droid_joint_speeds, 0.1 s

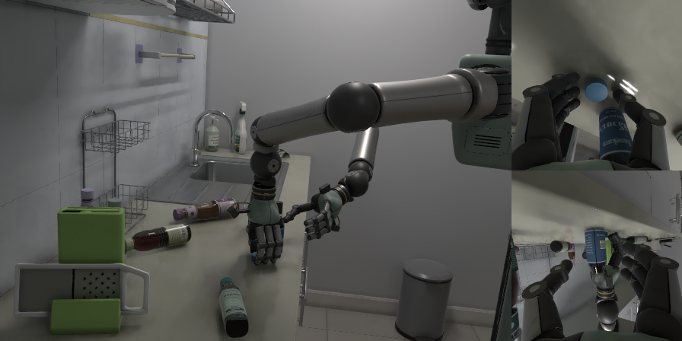R joints 74 10 -127 99 24 -31 -12, 478 224 70, 44 81 -38, -88 48 1, 76, tips 0 -47 145, 23 46 147, 0 46 147, -23 46 147. L joints 83 53 -102 89 -73 -4 -95, 533 359 21, 0 1 -100, 76 -66 -1, 50, tips 0 34 145, 23 -34 147, 0 -34 147, -23 -34 147. Torso joints 821. Base. Camera 97 1441 502, 38 -90 -22, -91 -41 6

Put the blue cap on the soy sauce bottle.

[0.00, 0.00, 0.00, 0.00, 0.00, 0.00, 0.00, 0.39, 0.000, 0.000, 0.000, 0.000, 0.000, 0.000, 0.000, 0.000, 0.000, 0.000, 0.000, 0.000, 0.00, 0.00, 0.00, 0.00, 0.00, 0.00, 0.00, 0.65, 0.000, -0.032, 0.000, 0.000, 0.036, 0.000, 0.000, 0.036, 0.000, 0.000, 0.036, 0.000, 0.000, 0.000, 0.000, 0.00]
